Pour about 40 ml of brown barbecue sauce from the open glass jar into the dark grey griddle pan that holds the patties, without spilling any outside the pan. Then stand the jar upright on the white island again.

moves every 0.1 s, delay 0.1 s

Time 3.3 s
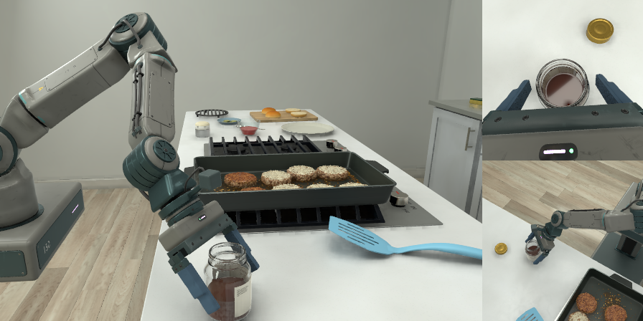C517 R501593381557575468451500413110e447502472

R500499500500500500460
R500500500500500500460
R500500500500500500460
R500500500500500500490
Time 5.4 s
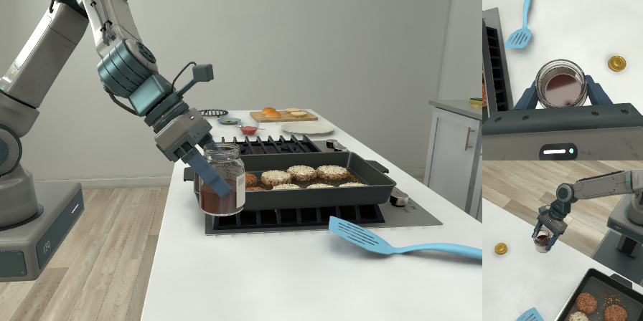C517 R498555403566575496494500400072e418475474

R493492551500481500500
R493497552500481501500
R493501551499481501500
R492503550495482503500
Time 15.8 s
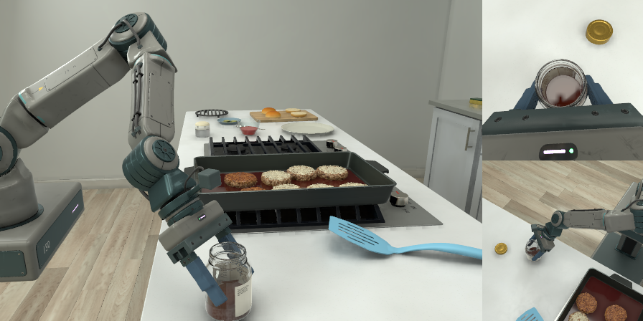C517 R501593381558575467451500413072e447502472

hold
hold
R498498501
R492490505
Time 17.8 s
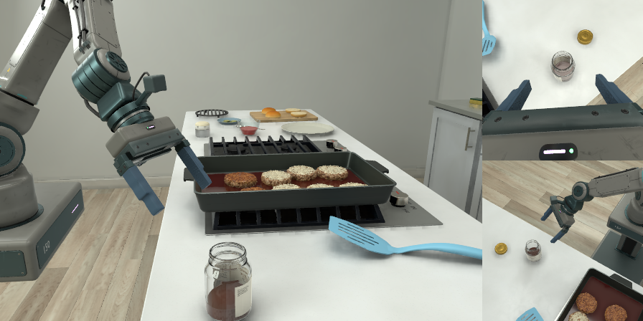C517 R481560392558575468451500413110e414475481

hold
hold
hold
hold
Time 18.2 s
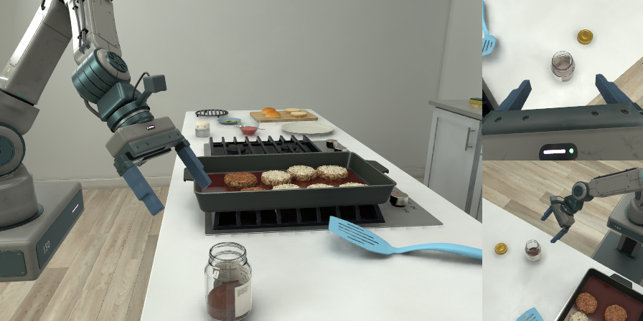C517 R481560392558575468451500413110e414475481

hold
hold
hold
hold
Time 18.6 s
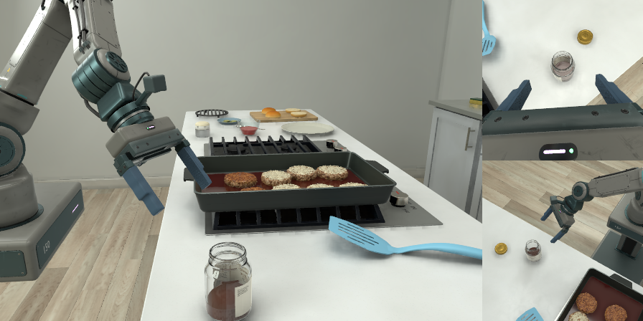C517 R481560392558575468451500413110e414475481

hold
hold
hold
hold
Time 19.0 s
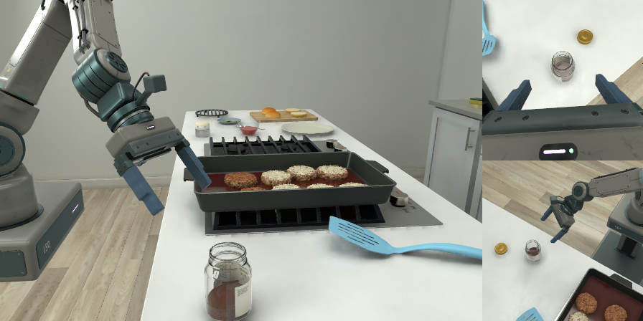C517 R481560392558575468451500413110e414475481

done
